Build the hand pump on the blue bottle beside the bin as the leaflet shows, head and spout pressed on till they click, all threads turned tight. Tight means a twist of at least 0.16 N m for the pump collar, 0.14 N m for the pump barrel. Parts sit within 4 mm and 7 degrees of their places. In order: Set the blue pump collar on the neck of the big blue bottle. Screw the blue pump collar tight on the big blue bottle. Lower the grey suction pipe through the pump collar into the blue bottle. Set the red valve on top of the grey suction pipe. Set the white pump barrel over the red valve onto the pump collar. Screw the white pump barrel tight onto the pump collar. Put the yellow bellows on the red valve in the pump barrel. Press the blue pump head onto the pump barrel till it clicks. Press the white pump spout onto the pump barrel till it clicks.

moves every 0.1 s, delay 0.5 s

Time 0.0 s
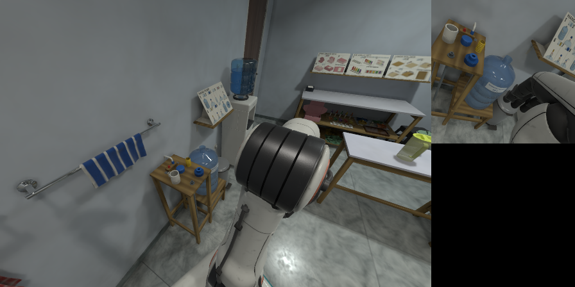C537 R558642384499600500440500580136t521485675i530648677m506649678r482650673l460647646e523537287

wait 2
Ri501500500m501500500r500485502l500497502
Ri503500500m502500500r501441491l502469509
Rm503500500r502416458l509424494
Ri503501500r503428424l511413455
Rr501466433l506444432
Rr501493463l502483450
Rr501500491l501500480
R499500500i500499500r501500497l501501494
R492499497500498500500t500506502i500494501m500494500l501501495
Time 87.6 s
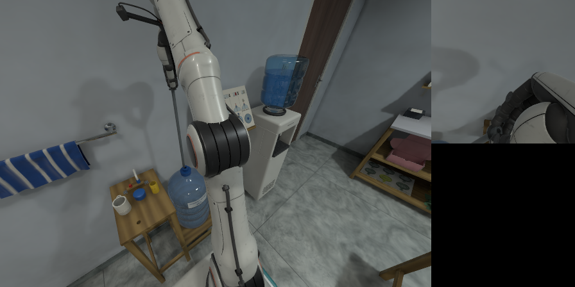C537 R456539407500600500474500597006t522552677i534582678m509576678r485561579l469559572e502541304

hold
hold
hold
R502499500
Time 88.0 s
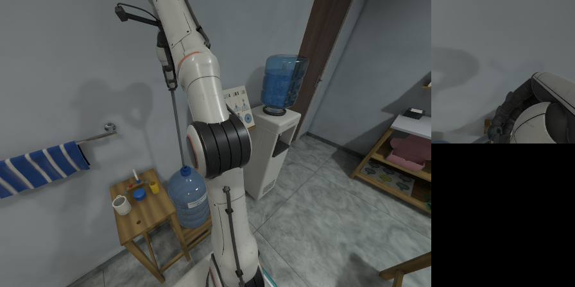C537 R456539406500600500474500597006t522552677i534582678m509576678r485561579l469559572e502541303

hold
R502499500
R502499500
R502499500
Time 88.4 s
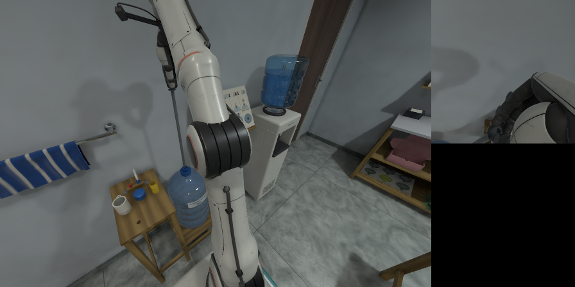C537 R456539406500600500474500597006t522552677i534582678m509576678r485561579l469559572e502541303

R502499500
hold
R501499500
hold
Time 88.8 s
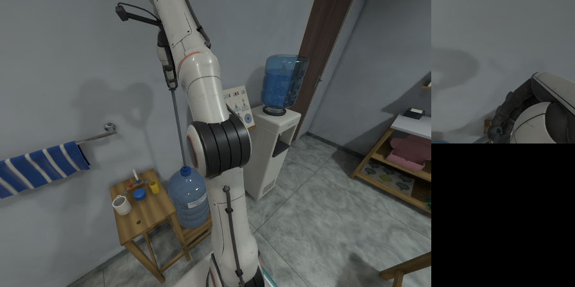C537 R456539406500600500474500597006t522552677i534582678m509575678r485561579l469559572e502541303

hold
hold
hold
hold
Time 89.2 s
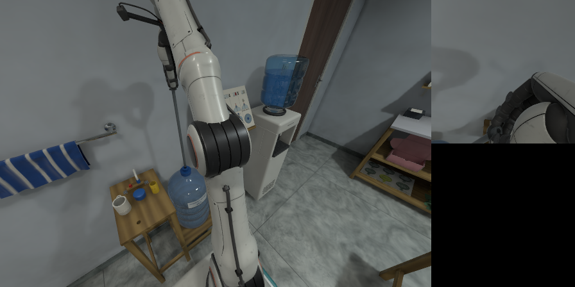C537 R456539407500600500474500597006t522552677i534582678m509575678r485561579l469559572e502541304

hold
hold
hold
hold
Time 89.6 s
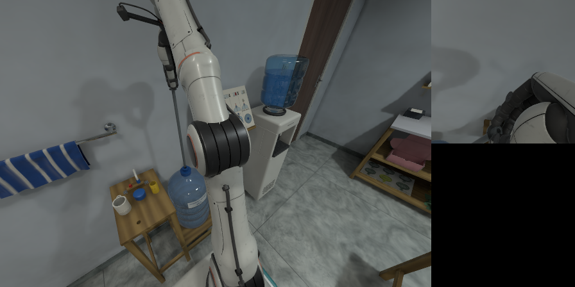C537 R456539407500600500474500597006t522552677i534582678m509575678r485561579l469559572e502541304

R501500499
R502500499
R502500499
R502501499
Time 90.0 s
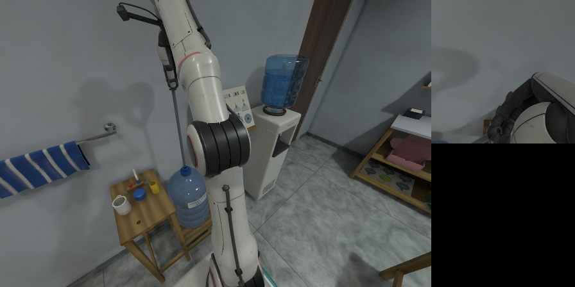C537 R456539407500600500474500597006t522552677i534582678m509576678r485561579l469559572e502541304

R501502499
R501502499
R501502499
R501503500
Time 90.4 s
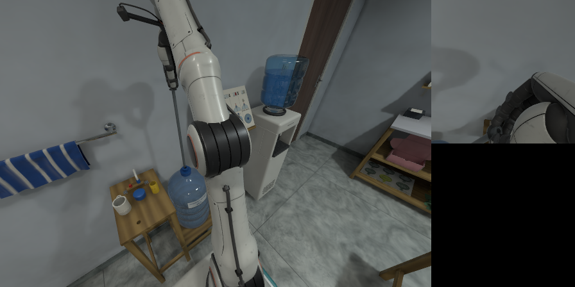C537 R457539407500600500474500597006t522552677i534582678m509576678r485561579l469559572e502541304

hold
R500503500
hold
hold
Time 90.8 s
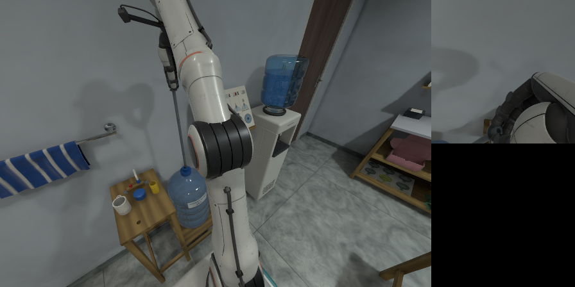C537 R457540407500600500474500597005t522552677i534582678m509575678r485561579l469559572e503540303

R500502501
R501500501
R501499501
R501498500
R500498499
R500498498
